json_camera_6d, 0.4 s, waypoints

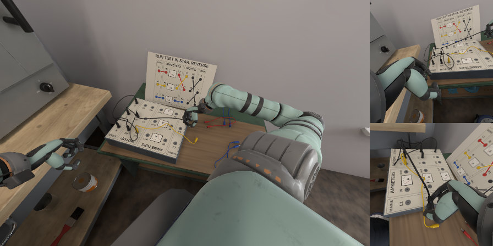R 10 14 557, -28 90 34, -60 -44 67, 1, tips 14 28 90, 15 47 92, 6 37 53. L -304 99 364, 35 48 80, 24 78 -57, 11, tips 14 -22 90, 14 -57 92, 6 -36 62. Base. Head -46 46. Camera 607, 11 -61 -79
{"right": {"position": [0.010, 0.014, 0.557], "rotation": [-0.751, 0.012, -0.660, -0.596, -0.441, 0.671], "gripper": 0.001, "thumb": [0.014, 0.028, 0.090], "index": [0.015, 0.047, 0.092], "middle": [0.006, 0.037, 0.053]}, "left": {"position": [-0.304, 0.099, 0.364], "rotation": [0.903, -0.397, -0.162, 0.242, 0.783, -0.573], "gripper": 0.011, "thumb": [0.014, -0.022, 0.090], "index": [0.014, -0.057, 0.092], "middle": [0.006, -0.036, 0.062]}, "base": [0.000, 0.000, 0.000], "head": [-0.810, 0.802]}

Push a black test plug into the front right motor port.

{"right": {"position": [-0.115, -0.077, 0.603], "rotation": [-0.519, -0.013, -0.854, -0.746, -0.480, 0.461], "gripper": 0.000, "thumb": [0.016, 0.038, 0.086], "index": [0.018, 0.037, 0.086], "middle": [0.006, 0.037, 0.053]}, "left": {"position": [-0.304, 0.099, 0.366], "rotation": [0.903, -0.398, -0.162, 0.242, 0.782, -0.574], "gripper": 0.012, "thumb": [0.014, -0.022, 0.090], "index": [0.014, -0.056, 0.091], "middle": [0.006, -0.037, 0.063]}, "base": [0.000, 0.000, 0.000], "head": [-0.808, 0.801]}
